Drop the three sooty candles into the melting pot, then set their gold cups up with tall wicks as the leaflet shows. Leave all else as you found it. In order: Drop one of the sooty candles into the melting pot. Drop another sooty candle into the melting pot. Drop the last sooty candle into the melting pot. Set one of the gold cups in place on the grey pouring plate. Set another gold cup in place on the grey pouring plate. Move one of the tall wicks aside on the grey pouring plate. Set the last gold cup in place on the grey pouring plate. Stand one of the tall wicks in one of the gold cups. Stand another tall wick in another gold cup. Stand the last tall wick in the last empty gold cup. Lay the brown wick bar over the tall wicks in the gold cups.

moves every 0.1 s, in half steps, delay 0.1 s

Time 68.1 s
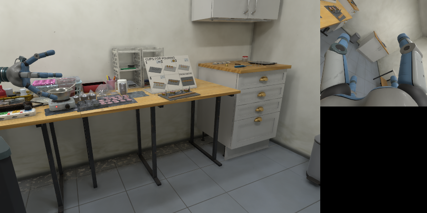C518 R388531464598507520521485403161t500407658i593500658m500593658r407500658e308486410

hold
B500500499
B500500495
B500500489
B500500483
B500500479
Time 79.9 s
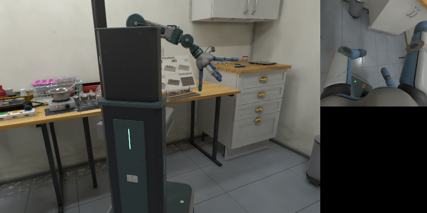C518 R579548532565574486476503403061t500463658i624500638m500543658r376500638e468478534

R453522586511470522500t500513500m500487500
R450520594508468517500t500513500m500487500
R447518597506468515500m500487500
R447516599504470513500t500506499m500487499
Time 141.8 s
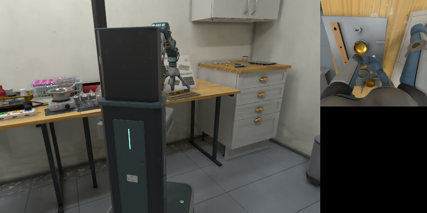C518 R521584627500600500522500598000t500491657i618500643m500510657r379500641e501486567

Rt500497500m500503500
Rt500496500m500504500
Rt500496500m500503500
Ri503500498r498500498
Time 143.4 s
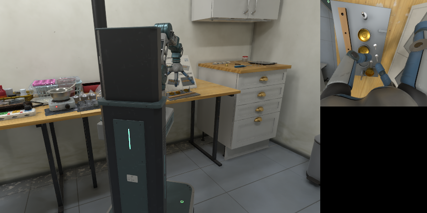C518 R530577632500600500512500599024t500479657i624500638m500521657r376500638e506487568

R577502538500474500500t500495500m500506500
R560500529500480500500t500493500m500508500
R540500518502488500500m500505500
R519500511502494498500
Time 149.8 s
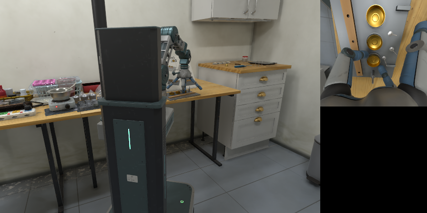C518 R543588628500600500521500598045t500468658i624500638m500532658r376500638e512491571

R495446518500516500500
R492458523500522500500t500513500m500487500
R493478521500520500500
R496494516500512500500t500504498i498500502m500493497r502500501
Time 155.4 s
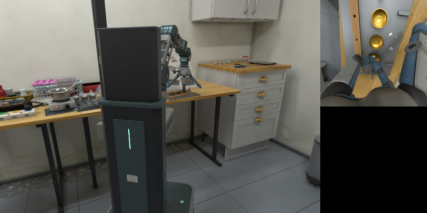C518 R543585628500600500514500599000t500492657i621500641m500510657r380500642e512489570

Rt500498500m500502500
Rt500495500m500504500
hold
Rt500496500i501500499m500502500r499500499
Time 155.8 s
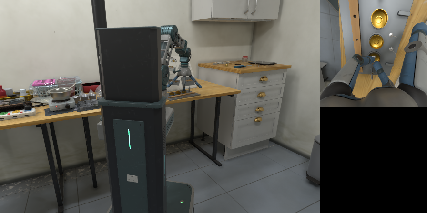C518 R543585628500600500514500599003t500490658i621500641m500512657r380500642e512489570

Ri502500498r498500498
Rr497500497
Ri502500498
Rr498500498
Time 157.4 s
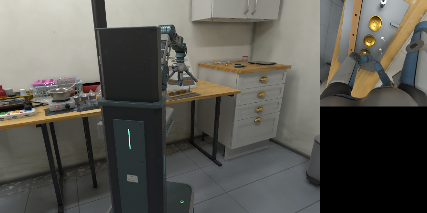C518 R535577634500600500486500599011t500485658i624500638m500515657r376500638e509489570

R491500507500490500500
hold
hold
hold
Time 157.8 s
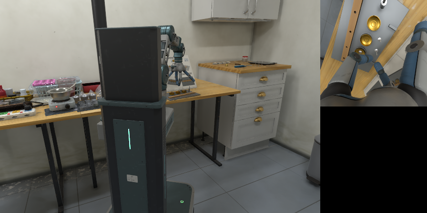C518 R532577636500600500476500597011t500485658i624500638m500515657r376500638e508489572

hold
hold
hold
R502500500
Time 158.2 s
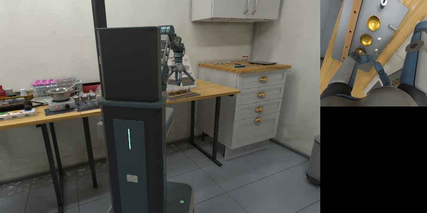C518 R532577636500600500477500597011t500485658i624500638m500515657r376500638e508489572

hold
hold
hold
R486514496
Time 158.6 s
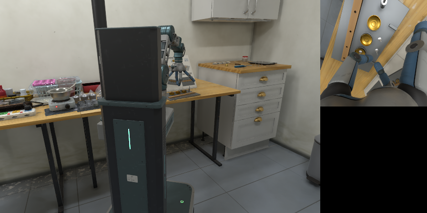C518 R533577636500600500477500597011t500485658i624500638m500515657r376500638e508489572

R477530492
R479536495
R490534499
R496522499
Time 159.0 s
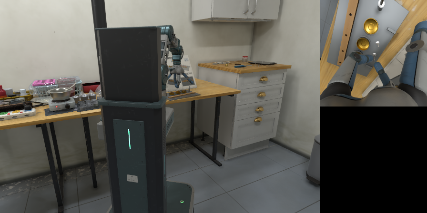C518 R529582635500600500477500597011t500485658i624500638m500515657r376500638e507489572

hold
R500500500
Rt500505500m500495500
hold
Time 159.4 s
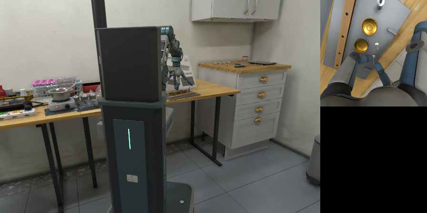C518 R529585635500600500477500597011t500485658i624500638m500515657r376500638e507490573

Rt500506500m500495500
Rt500506500m500495500
Rm500495500
Rt500501499i499500501m500497499r502500501
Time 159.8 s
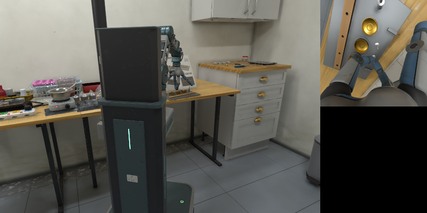C518 R529585635500600500477500597000t500491658i624500638m500510658r376500638e507490573

Ri498500502m500498498r503500503
Rr504500503
Ri498500502r503500503
Rr503500502
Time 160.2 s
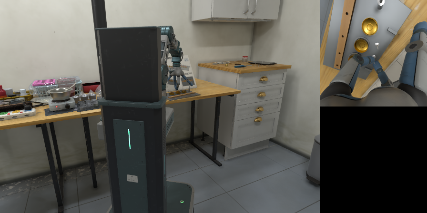C518 R529585635500600500477500597000t500491658i622500640m500509658r379500640e507490573

R500488498
R501468496
R503460482500510500500
R508470459500524500500
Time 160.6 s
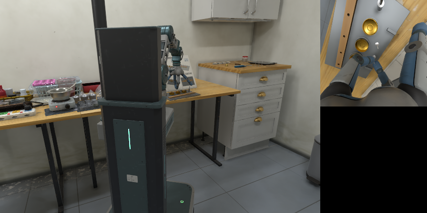C518 R529582635500600500477500597000t500491658i621500641m500509657r382500643e506489572

R511488441498530502500
R511506439498530502500
R508522457500524500500
R503532478
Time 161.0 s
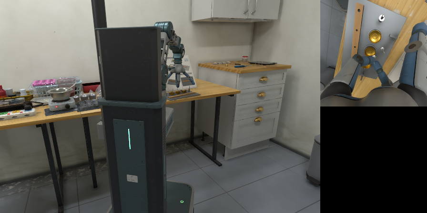C518 R531579624500600500496500600000t500491658i621500641m500509657r382500643e505484563

R501528494
R500514498498500500500
hold
R500500500
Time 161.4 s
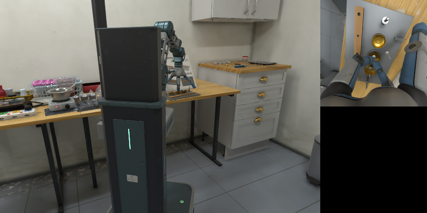C518 R531584621500600500501500600000t500491658i621500641m500509657r382500643e505484563

hold
hold
hold
hold
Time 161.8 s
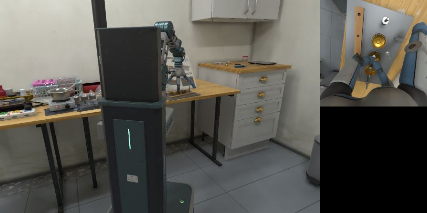C518 R531584621500600500501500600000t500491658i621500641m500509657r382500643e505485563

hold
R500502500
R500504500
hold
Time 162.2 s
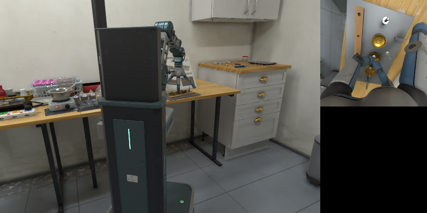C518 R531584621500600500501500600000t500491658i621500641m500509657r382500643e505485564

hold
hold
hold
R500498498
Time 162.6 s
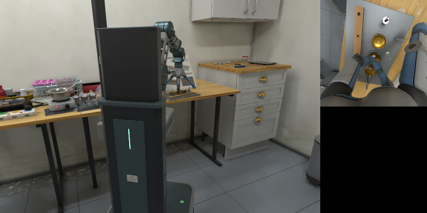C518 R531584621500600500501500600000t500491658i621500641m500509657r382500643e506485564

hold
R500502500
hold
hold
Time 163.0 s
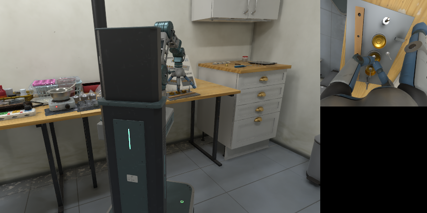C518 R531584621500600500501500600000t500491658i621500641m500509657r382500643e506485564

hold
R500496500
hold
hold
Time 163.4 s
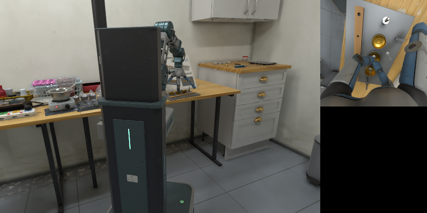C518 R531584621500600500501500600000t500491658i621500641m500509657r382500643e505485564

R500502500
hold
hold
hold
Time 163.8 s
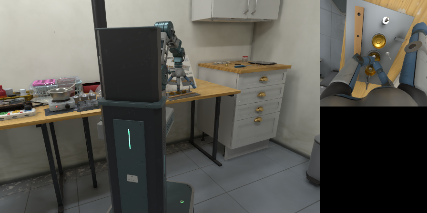C518 R531584621500600500501500600000t500491658i621500641m500509657r382500643e506485564

Rm500499500
Rt500501500m500501500
Rt500498500m500502500
Rt500495500m500504500
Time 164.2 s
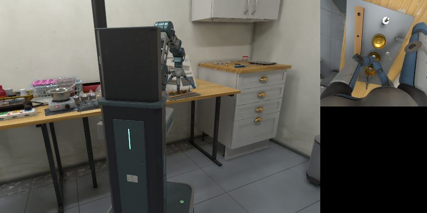C518 R531584621500600500501500600000t500491658i621500641m500510658r382500643e506485564

Rt500495500m500504500
Rt500496500i501500499r498500498
Ri502500498r496500497
hold
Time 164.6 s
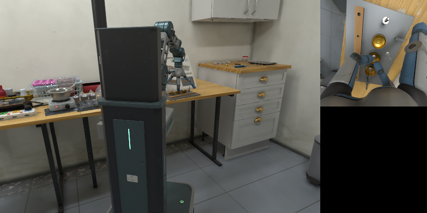C518 R531584621500600500501500600009t500486658i621500641m500514658r381500642e506485564

Ri502500498r497500498
Rr498500498
hold
Ri501500499r499500499
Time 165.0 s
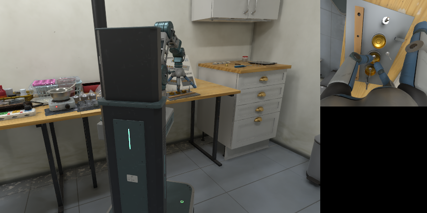C518 R531584621500600500501500600010t500485658i623500639m500515658r377500639e506485564

hold
R500498500
R500484500
R498470502
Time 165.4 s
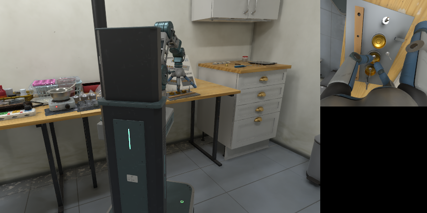C518 R531584621500600500501500600010t500485658i624500638m500515658r376500638e505485564

R484464514
R472468526
R469482530
R476494523
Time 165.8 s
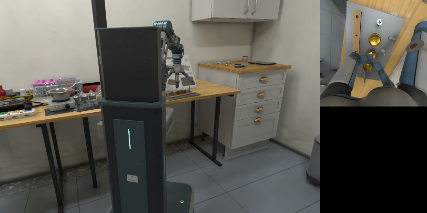C518 R528578624500600500501500600010t500485658i624500638m500515658r376500638e503484563

R486500514
hold
hold
hold
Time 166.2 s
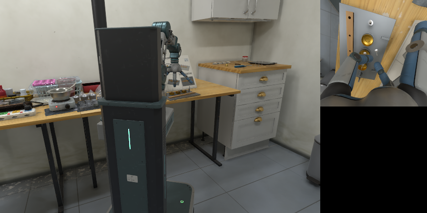C518 R525577627500600500501500600010t500485658i624500638m500515658r376500638e502485565

R488514500500502500500
R478528499
R478536499
R488534500
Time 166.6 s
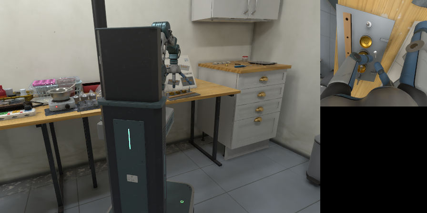C518 R523580627500600500502500600010t500485658i624500638m500515658r376500638e501485565

R496522499
R500508500
hold
Rt500505500m500494500
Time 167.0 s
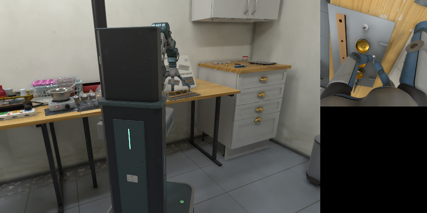C518 R521585627500600500502500600010t500485658i624500638m500515658r376500638e501486567

hold
R500500500t500506500m500494500
Rt500506500m500495500
Rt500502499i499500501m500497498r502500502
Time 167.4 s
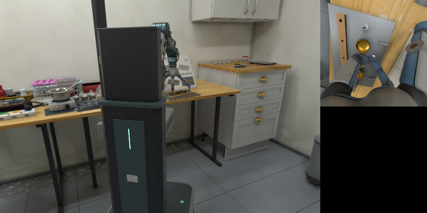C518 R521585627500600500502500600000t500490658i624500638m500510658r376500638e501486567

Ri498500502r503500503
Rr504500504
Ri498500502r504500503
Rr502500501
